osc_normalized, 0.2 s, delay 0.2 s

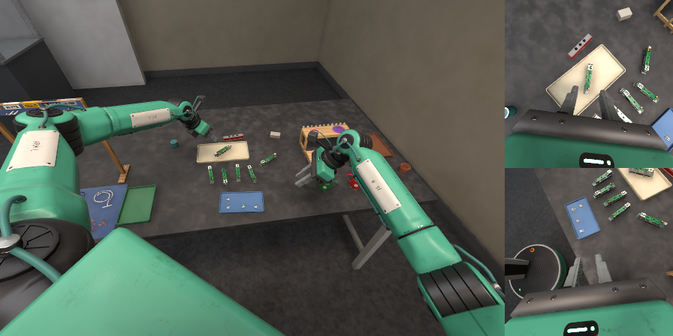R 631 157 164, -19 54 -82, 94 33 0, 26. L 701 584 128, 51 -13 -85, -24 -97 1, 40. Camera 126 44 726, 60 35 -72, 50 -86 0

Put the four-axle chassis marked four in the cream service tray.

done
